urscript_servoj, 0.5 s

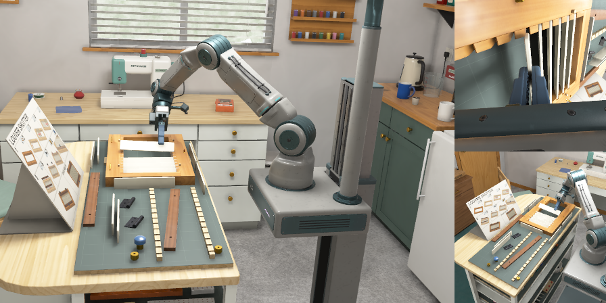R joints 36 48 -21 84 42 92 -68, 460 -293 80, 7 71 -71, 2 71 71, 4. Torso joints 548. Base. Camera 625 1550 708, -21 -92 -33, -98 20 6
servoj([0.6302, 0.8385, -0.3663, 1.4631, 0.7355, 1.6044, -1.1858])
rq_move(246)
set_torso([0.548])
set_base([0.000, 0.000, 0.0000])

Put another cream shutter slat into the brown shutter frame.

servoj([0.6197, 0.8316, -0.3613, 1.5134, 0.7385, 1.5659, -1.2049])
rq_move(255)
set_base([0.000, 0.000, -0.0001])
